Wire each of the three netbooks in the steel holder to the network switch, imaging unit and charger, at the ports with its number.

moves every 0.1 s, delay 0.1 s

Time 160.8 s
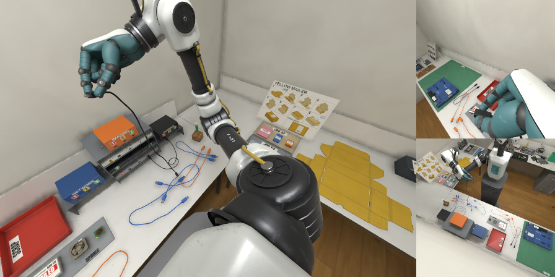C548 R442536315483559421402498520000t515536625i516557626m506545562r490544556l478542551e507583341 E450548

hold
R492499497499501500500
R482500496497502500500t501514495
R468501495495504501500
R459501494495506502500t500513496i502487495
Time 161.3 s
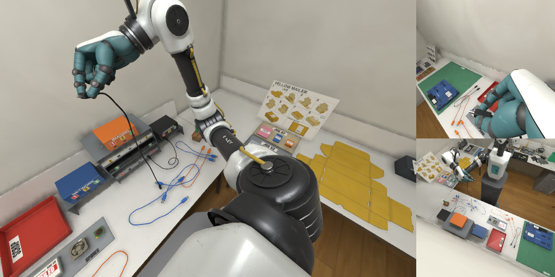C548 R437536315481557420402498522000t515536625i516557626m506545562r490544556l478542551e502584339 E450548

R454501492494506502500t501514496i503486495
R454501491494506502500t501516495i503484494
R455505490494507502500t502519493i503482493
R457509490495508501500t503521492i503480491
R461517491496510500500t504523491i504478490
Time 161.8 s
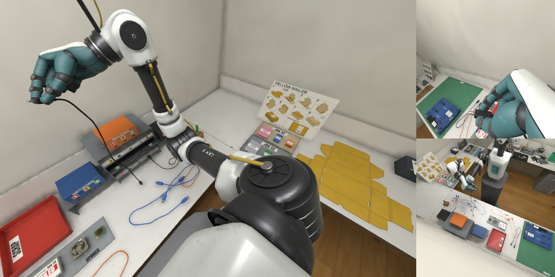C548 R414538312471547417405498533000t513536625i516557626m506545562r490544556l478542551e479590323 E450548

R466525494496512500500t504524490i503476489
R477534501496514499500t506524490
R487539508497515498500t506521492i504480492
R500539516499515497500t506519493i503482493
R509537520500515497500t505517495i502484494
